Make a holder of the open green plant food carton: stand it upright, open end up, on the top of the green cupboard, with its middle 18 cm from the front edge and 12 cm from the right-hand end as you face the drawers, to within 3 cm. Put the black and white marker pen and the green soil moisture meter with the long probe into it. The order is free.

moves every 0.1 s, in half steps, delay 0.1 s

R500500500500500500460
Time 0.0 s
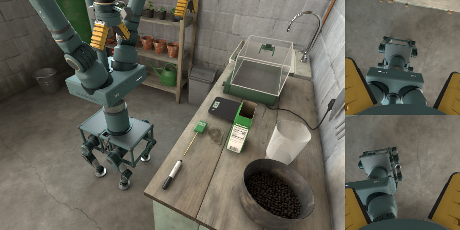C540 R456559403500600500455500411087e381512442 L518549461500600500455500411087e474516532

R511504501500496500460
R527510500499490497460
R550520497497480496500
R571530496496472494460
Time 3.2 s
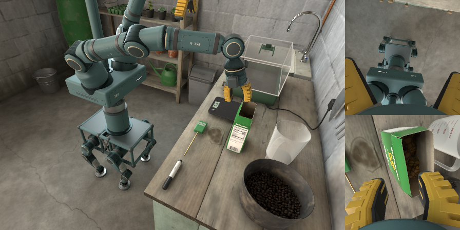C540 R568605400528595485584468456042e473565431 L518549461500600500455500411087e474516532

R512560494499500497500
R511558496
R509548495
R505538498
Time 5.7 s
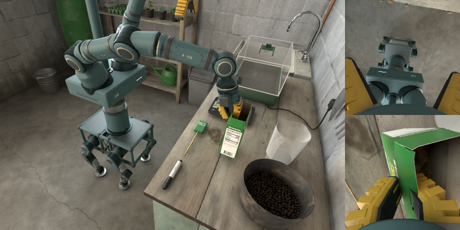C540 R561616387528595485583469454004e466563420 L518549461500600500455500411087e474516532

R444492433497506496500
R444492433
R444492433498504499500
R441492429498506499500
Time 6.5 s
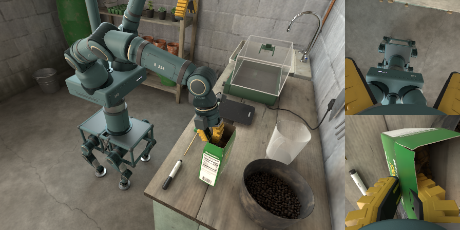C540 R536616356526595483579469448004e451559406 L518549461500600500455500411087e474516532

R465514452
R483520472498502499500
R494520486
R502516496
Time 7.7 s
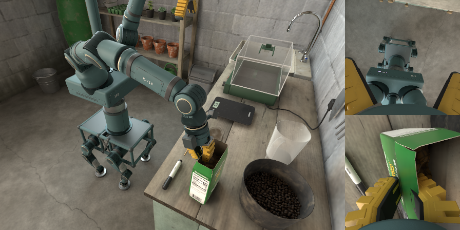C540 R529622345526595482578469446004e448564402 L518549461500600500455500411087e474516532

R500494500
R499492502
hold
hold
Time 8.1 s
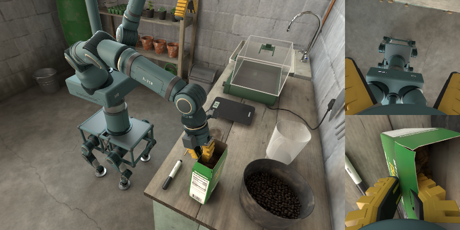C540 R529622345525595482578469446004e448563402 L518549461500600500455500411087e474516532

hold
R499492502
hold
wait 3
R500498500500500500530
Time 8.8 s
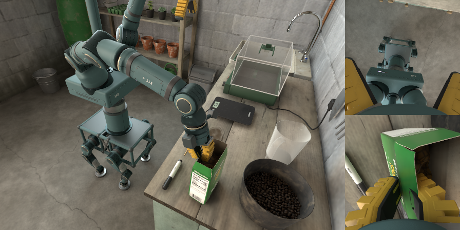C540 R529622345525595482578469446004e448563402 L518549461500600500455500411087e474516532

hold
hold
hold
hold
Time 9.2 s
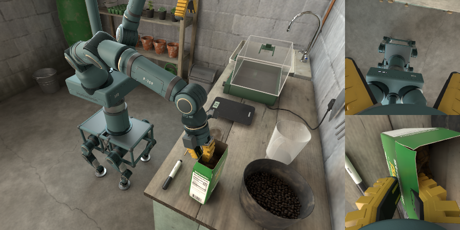C540 R529622345525595483578470446006e448564402 L518549461500600500455500411087e474516532

hold
R500500500
R501486498
R500464500
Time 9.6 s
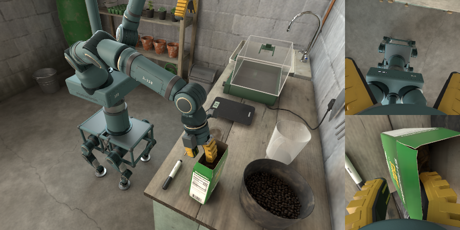C540 R529622345525595482578469446037e448563402 L518549461500600500455500411087e474516532

R498440504
R489432513494500504500
R472444531488500512500
R459474544479500521503
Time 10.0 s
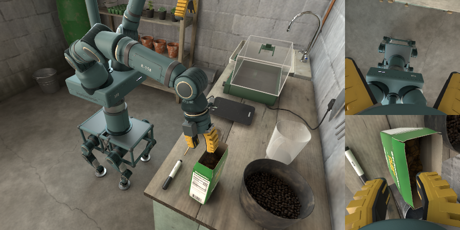C540 R528610346524595480578469446037e447559404 L518549461500600500455500411087e474516532

R455500547474500525500
R462526542473498529500
R469544536474500530500
R476554531476500531500
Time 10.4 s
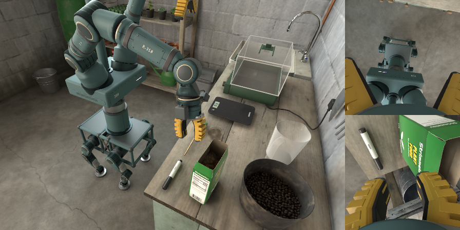C540 R520610355509593465583473452037e443544411 L518549461500600500455500411087e474516532

R483562527475500533500
R487564523475500533500
R490566517475500533500
R490566515475502533500
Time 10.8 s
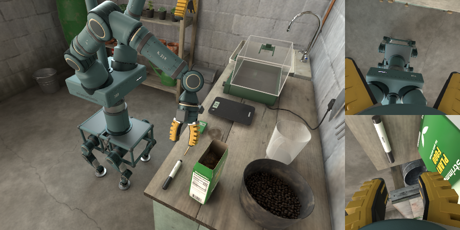C540 R515624361487584447588486456042e451545417 L518549461500600500455500411087e474516532

R493564514476502531500
R496558513480502528500
R496546509484502523500
R497528505490500515500
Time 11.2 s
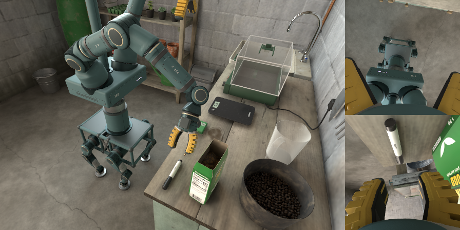C540 R514636363470570435590497456042e463554423 L518549461500600500455500411087e474516532

hold
R500502500
hold
hold
R500516500500502500500
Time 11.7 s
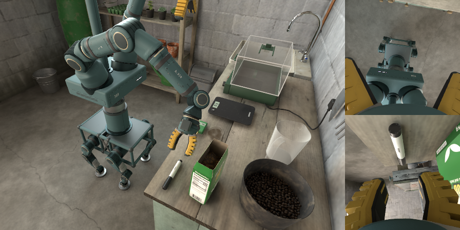C540 R514639364467567433590500456042e466558424 L518549461500600500455500411087e474516532

R501534503
R502550501500502500500
R502556501
R500556500
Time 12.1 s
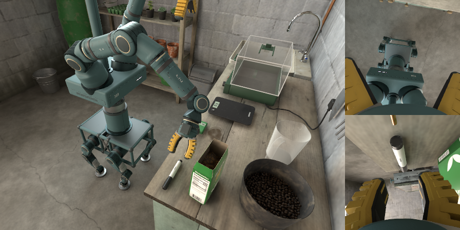C540 R514644364467567434590501455042e468562424 L518549461500600500455500411087e474516532

R500548500
R500538500
R500526500
R500514500
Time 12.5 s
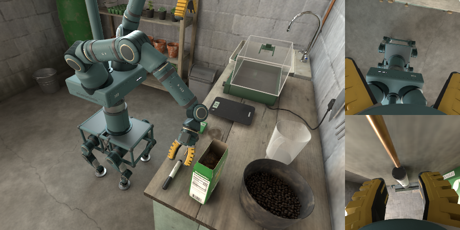C540 R514655364466567434589500455042e471569424 L518549461500600500455500411087e474516532

hold
hold
R499500502501500498466
hold
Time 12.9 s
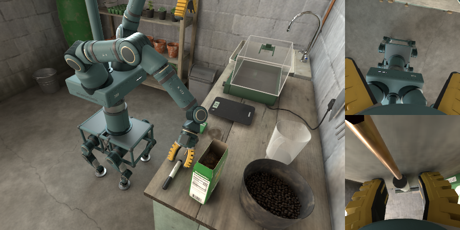C540 R514657364466567434589500455042e471570423 L518549461500600500455500411087e474516532

hold
hold
hold
hold
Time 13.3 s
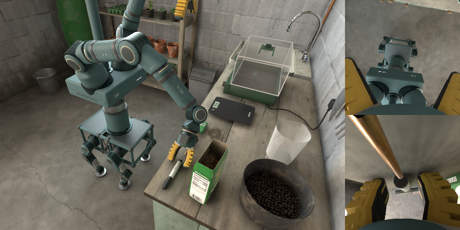C540 R514657364467567434589500455034e471569423 L518549461500600500455500411087e474516532

R501502498
hold
R501500498
R500484500
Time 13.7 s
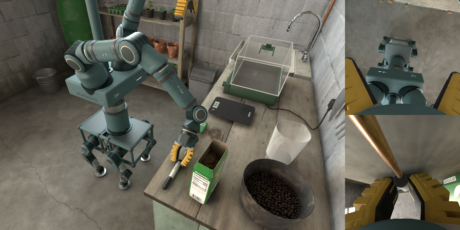C540 R514656364467567434589500455014e471569423 L518549461500600500455500411087e474516532

R501464498500502500490
R502436496500502496500
R504418491497506488500
R510402485495514469500
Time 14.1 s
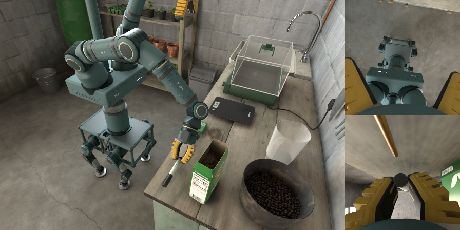C540 R514650364467568434589499454014e469565424 L518549461500600500455500411087e474516532

R511400481495524451500e452430490
R515398478497532437497
R513402477499534433500
R513404477501536434500
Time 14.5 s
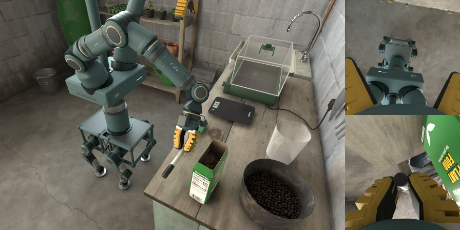C540 R516630360480574436576471442012e460551422 L518549461500600500455500411087e474516532

R514404480504536436500
R515404478511538436500
R515404478513538437500
R515406478516538439500
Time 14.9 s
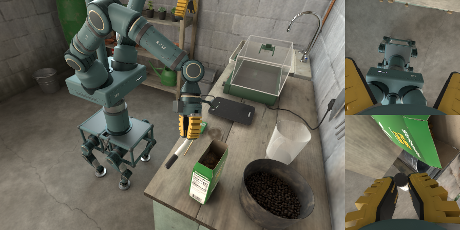C540 R519612357498580441544447427013e449540421 L518549461500600500455500411087e474516532

R518402476519540438500
R519406474523540442500
R523406467528540442500
R530416461531540446500
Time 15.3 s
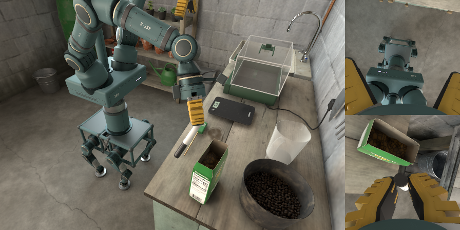C540 R523590351521584450491451413013e441536419 L518549461500600500455500411087e474516532

R537428456532540447500
R545462453532536451500
R544496450531530459500
R534520461523522471500
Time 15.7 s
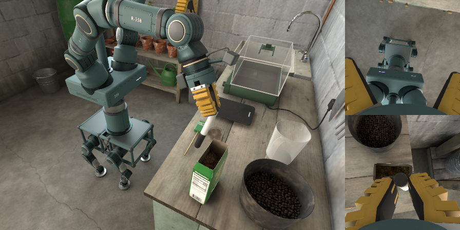C540 R530575343540583461454481413013e444543413 L518549461500600500455500411087e474516532

R522522477516514481500
R511510492507508490500
hold
hold
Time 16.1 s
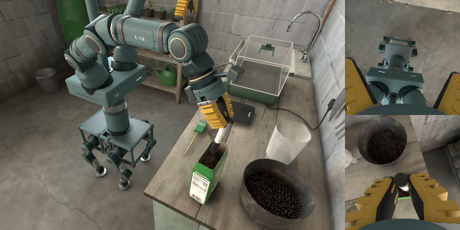C540 R535579337548581466442500418013e449554408 L518549461500600500455500411087e474516532

hold
R500518500
R499538502502500501500
R499564502503500504500
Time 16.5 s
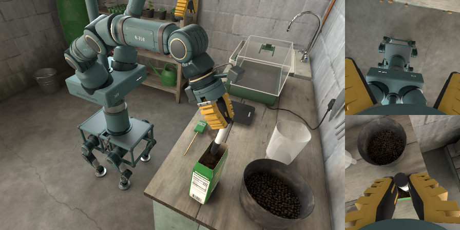C540 R535579337548581466442500419013e449553408 L518549461500600500455500411087e474516532

R500580500504498506500
R499592502504498506500
R499592502505500504500
R499590502505500504500
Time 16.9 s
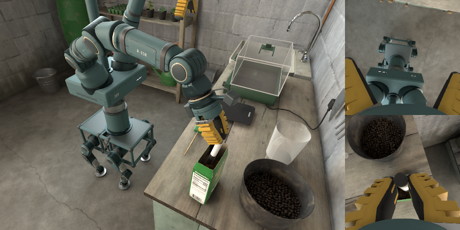C540 R535593337546583468443500418013e448555407 L518549461500600500455500411087e474516532

R499582502504500506500
R499564502
R499548502503500504500
R498536499
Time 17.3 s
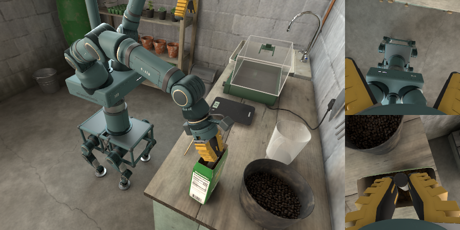C540 R535612338542586470442500418013e449559405 L518549461500600500455500411087e474516532

R500530500501500503520
R500518500
hold
R500498500
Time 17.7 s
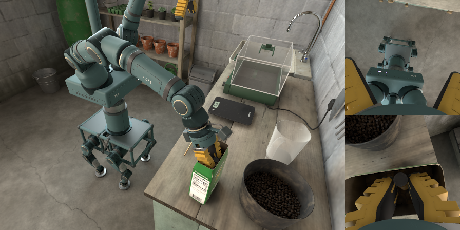C540 R535619338541587471443500418013e450562404 L518549461500600500455500411087e474516532

hold
hold
hold
hold
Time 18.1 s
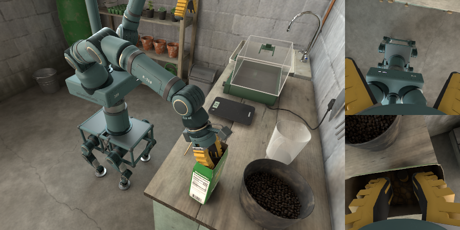C540 R535618338541587471442500418028e450562404 L518549461500600500455500411087e474516532

R496484503
R491466505
R486440511
R483432521502498501536
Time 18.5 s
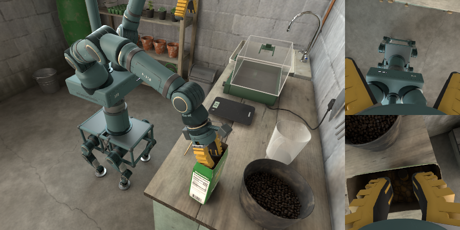C540 R534615338541586471442500418028e449559405 L518549461500600500455500411087e474516532

R485446549497492507500
R489478577490482515500
R493510597485466526500
R497532598481454535500
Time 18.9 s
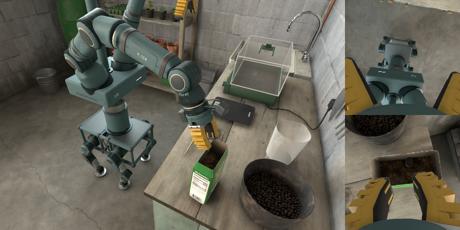C540 R532605345539587471446497416029e445547410 L518549461500600500455500411087e474516532

R499544599480446541500e511478532
R501546598482444542500
R502544597484444541500
R503546599487444540500
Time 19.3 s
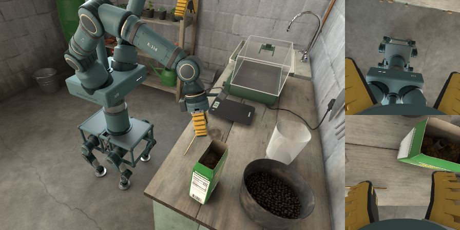C540 R531613368525592470485473405065e446541417 L518549461500600500455500411087e474516532

R508548599491444542500
R511550596493442543500
R517548593495444542500
R521550595498442541500
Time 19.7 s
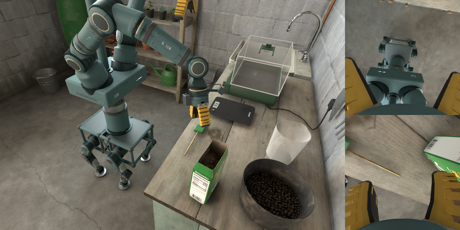C540 R532622388510595469532468411065e453542423 L518549461500600500455500411087e474516532

R528550594500442542500
R531550588502444541500
R535546579504448538500
R531540564505456531500
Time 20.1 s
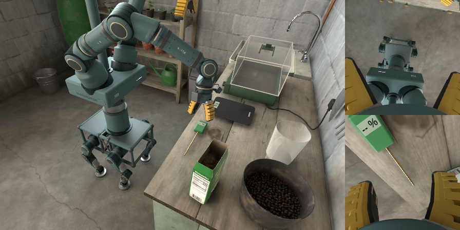C540 R537632407494595470572483433065e464550430 L518549461500600500455500411087e474516532

R524528547505468522500
R517520530504480515500
R508508515503490508500
hold
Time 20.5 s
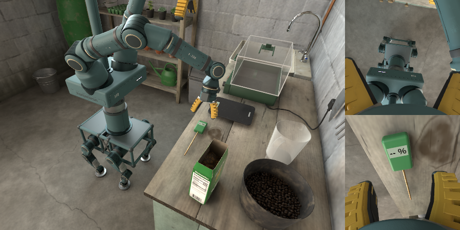C540 R542639417485594470588499453065e472559435 L518549461500600500455500411087e474516532

R500500500
hold
R501504498
R500516500498500499500
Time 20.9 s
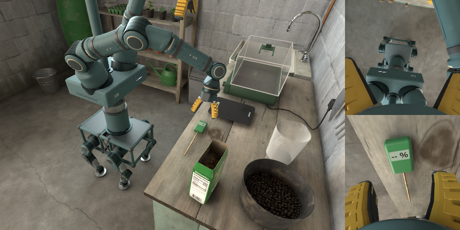C540 R543639418484594470589501454065e473560435 L518549461500600500455500411087e474516532

R500532500
R500550500
R501558498499498497500
R498558499
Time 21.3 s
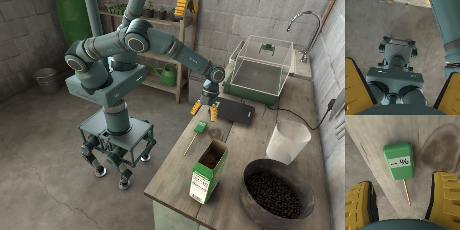C540 R543645418484594470589500454065e474563435 L518549461500600500455500411087e474516532

R498548499
R500538500
R501528498
R501514498
